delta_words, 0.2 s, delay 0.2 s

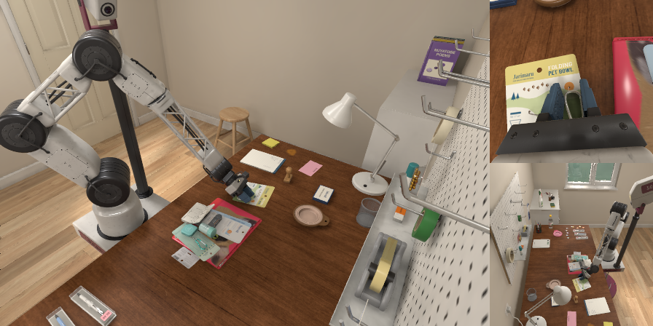R 28 877 967, 71 64 -30, -39 0 -92, 29. Camera 901, 1 58 81, 100 -1 0

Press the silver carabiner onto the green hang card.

R left 1 up 2 away 1 open 10
